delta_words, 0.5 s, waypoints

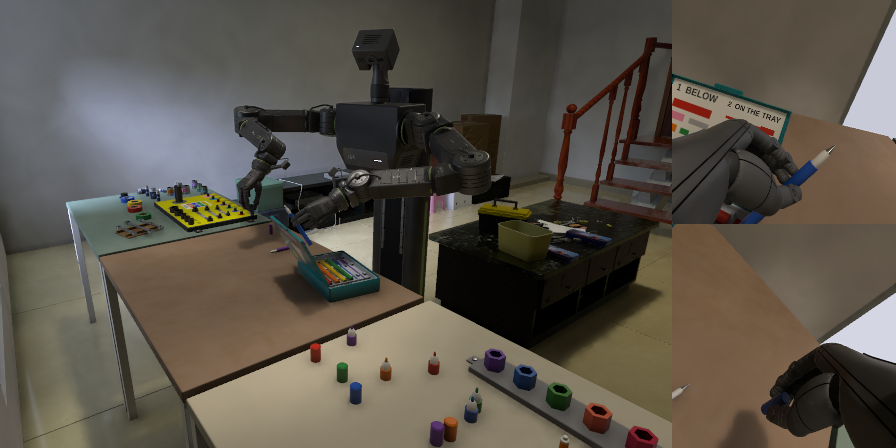R -263 386 1346, 0 100 0, -70 0 -71, 5, tips 13 30 104, 20 49 106, 6 47 105, -8 35 50, -18 34 45. L -108 378 1180, -71 61 36, 46 1 89, 7, tips 12 -27 104, 19 -47 105, 6 -46 104, -8 -36 47, -19 -35 43. Base. Camera 517, 0 31 95, 100 0 0

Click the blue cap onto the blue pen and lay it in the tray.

R right 91 up 67 near 94 ccw 23 close 5t500506498i500496499m500497498r500500500l500500500 L left 52 down 32 away 61 tipaway 12 ccw 16 tipleft 34 close 7t500485495i499504498m499508496r500500500l500500501 B500500500
